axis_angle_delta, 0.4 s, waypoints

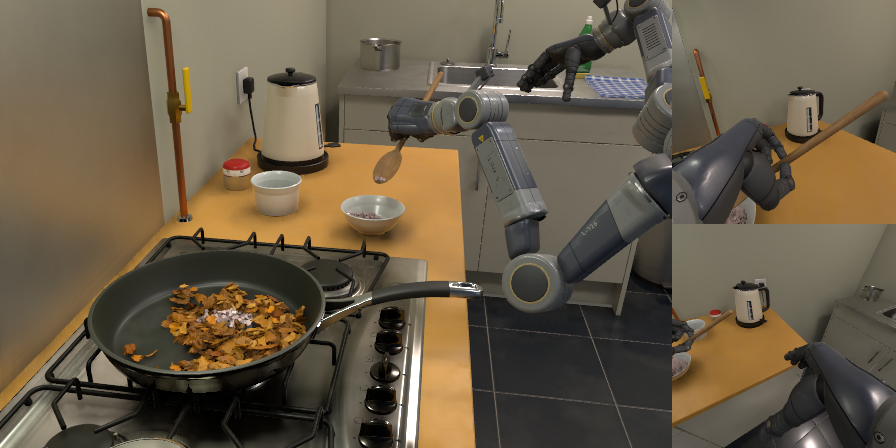R 531 -18 241, 6 52 -85, 100 -6 3, 96, tips 15 -12 123, 21 106 124, 4 106 125, -13 107 122, -28 104 102. L 630 276 168, 59 -36 -72, -77 -52 -37, 0, tips 18 -35 106, 19 -54 108, 7 -45 63, -10 -42 56, -22 -41 51. Camera -284 1121 529, 73 -54 -41, -59 -81 1

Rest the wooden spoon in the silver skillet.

right position: 0.0 0.0 0.0; rotation: 0.61 -0.74 -0.29 0.1
left position: -1.4 1.7 2.6; rotation: -0.97 -0.25 -0.01 20.6; gripper: 0.0; thumb: 0.3 -2.0 -1.2; index: 0.5 1.9 -1.5; middle: 0.0 0.0 0.0; ring: 0.0 0.1 0.0; little: 0.0 0.0 0.0
